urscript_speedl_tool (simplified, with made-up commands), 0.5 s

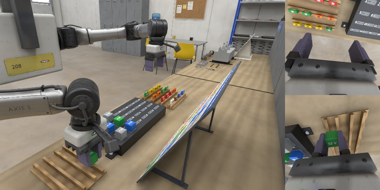R -129 344 362, 0 100 1, -54 1 -84, 27. L 67 215 826, 0 100 0, -55 0 -84, 94. Base. Camera 409, 1 41 91, 100 -3 0

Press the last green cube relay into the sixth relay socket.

right: speedl(in_tool([-0.096, -0.120, -0.088, 0.00, 0.00, 0.00]), a=5)
right: rq_move(255)
left: speedl(in_tool([0.000, 0.000, 0.000, 0.00, 0.00, 0.00]), a=5)
left: rq_move(0)
set_base([0.000, 0.000, 0.000])
